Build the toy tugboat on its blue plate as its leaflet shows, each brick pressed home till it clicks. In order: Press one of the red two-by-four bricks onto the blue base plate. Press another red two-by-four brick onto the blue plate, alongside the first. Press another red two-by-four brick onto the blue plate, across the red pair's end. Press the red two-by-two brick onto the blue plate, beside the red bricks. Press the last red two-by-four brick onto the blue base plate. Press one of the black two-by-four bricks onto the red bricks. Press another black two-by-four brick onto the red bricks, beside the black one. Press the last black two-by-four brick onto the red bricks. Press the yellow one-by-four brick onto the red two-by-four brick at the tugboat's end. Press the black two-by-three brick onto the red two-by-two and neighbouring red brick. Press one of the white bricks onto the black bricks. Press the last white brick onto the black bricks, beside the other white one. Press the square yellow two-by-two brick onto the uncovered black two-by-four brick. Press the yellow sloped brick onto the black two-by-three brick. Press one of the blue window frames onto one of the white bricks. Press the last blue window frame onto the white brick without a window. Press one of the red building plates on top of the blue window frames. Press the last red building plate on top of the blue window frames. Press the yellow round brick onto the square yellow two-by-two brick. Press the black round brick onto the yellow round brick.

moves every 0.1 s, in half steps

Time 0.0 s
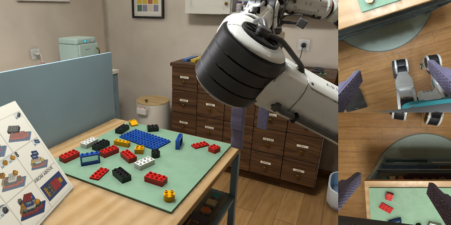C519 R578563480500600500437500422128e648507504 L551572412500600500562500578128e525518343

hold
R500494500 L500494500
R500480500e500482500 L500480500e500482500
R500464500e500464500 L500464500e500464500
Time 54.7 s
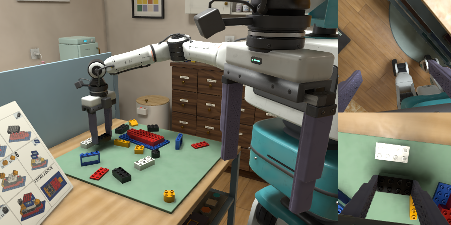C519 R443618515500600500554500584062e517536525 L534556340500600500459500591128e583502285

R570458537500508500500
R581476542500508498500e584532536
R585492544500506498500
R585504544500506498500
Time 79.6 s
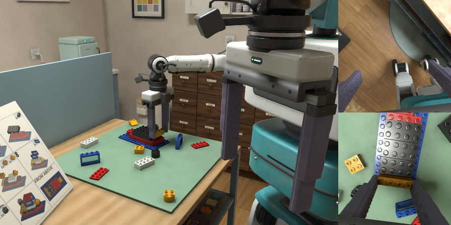C519 R495616518500600500563500578062e568550537 L534556341500600500459500591128e583502286

R496514502
R500512500
R500512500e500508498
R500514500
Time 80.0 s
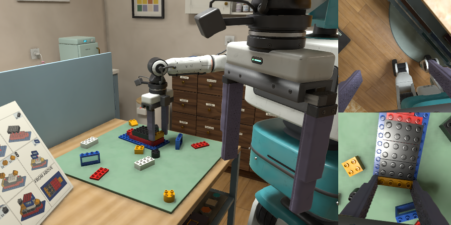C519 R495619518500600500563500578062e568551536 L534556340500600500459500591128e583502285

R500518500
R500520500
hold
hold
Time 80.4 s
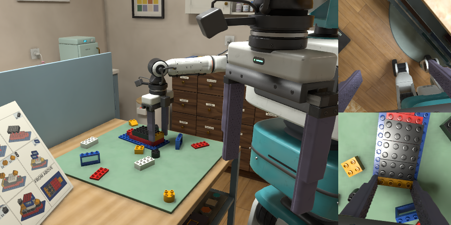C519 R495619518499600501563500578062e568551536 L534556340500600500459500591128e583502285

hold
R500510500
R500504500498500498512
R500502500
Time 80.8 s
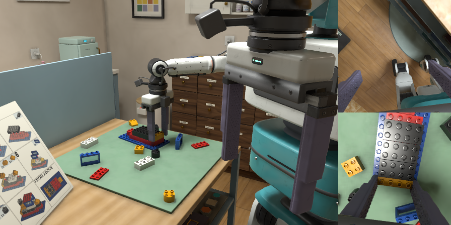C519 R495619518500600500563500578062e568551536 L534557340500600500459500591128e583502285

hold
hold
R500496500
R500476500500498500500
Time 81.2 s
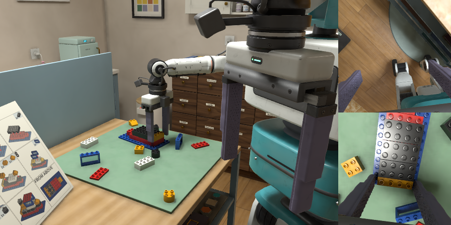C519 R495619518500600500563500578074e568551536 L534556341500600500459500591128e583502286

R500458502500494500500
R497464512500482500500e500502500
R495480527500468500471
R491488545500462500500
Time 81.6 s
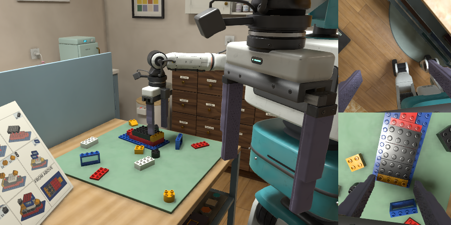C519 R494612521500600500552500586074e568550536 L534556341500600500459500591128e583502286

R490492561500462500500
R487494574500462500500e494498501
R486498580502462500500e490500501
R484504582502462502500
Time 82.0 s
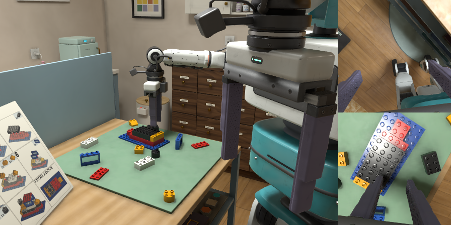C519 R492611536500600499525501597045e566549537 L534556341500600500459500591128e583502285

R484508582502462502500
R485512574502460500500
R488518564502460500500e476496502
R491524545500462500500e484504500
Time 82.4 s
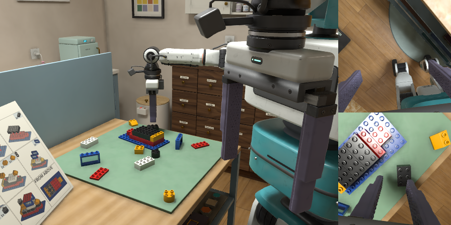C519 R489614552500600500496500600045e562547537 L534556341500600500459500591128e583502285

R495524527500466502500
R497516512502480502500
hold
hold
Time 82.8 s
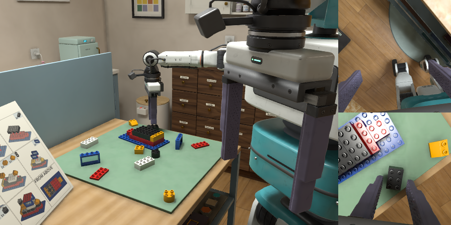C519 R488617556500600500480500598045e561547537 L534556341500600500459500591128e583502285

R500500500500500500500
hold
hold
R500514500
R500528500
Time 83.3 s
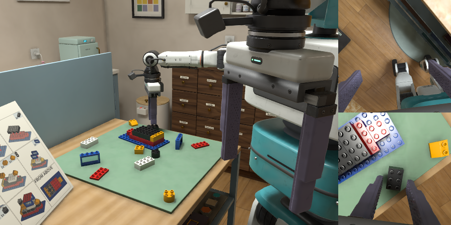C519 R488618556500600500480500598045e561547537 L534556341500600500459500591128e583502285

R500534500
R500532500
R500524500
R500514500
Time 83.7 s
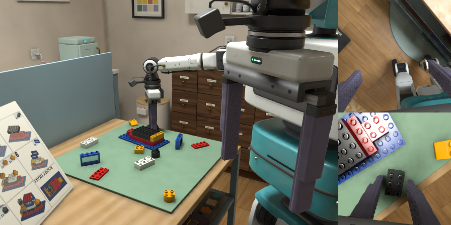C519 R488625556500600500480500598045e560548537 L534556341500600500459500591128e583502285

hold
hold
R500500500500500500460
R500500500500500500460
R500500500500500500460
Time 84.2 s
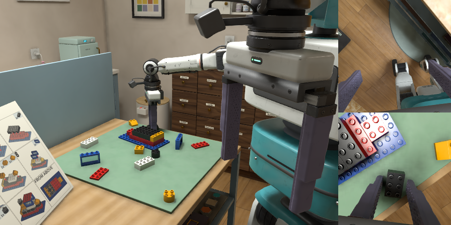C519 R488626556500600500480500598037e560548537 L534556341500600500459500591128e583502285

hold
R500500500500500500469
hold
R500496500500502500500
R498478498500510500500e500502500
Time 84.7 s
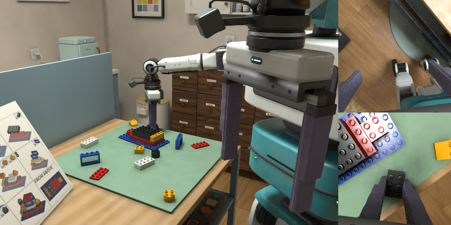C519 R488625556500600500482500598030e560548537 L534556341500600500459500591128e583502285

R495460494500518500500e500502500
R489452489500526500500e494498501
R482454484500532498500e482492502
R473460477500534498500e476492500
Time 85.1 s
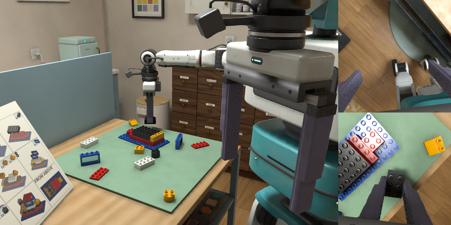C519 R485615553500600500503500600030e559547537 L534556341500600500459500591128e583503286

R467468471500534500500e472496499
R463478470500534500500
R461486468500534500500
R460492466500534500500
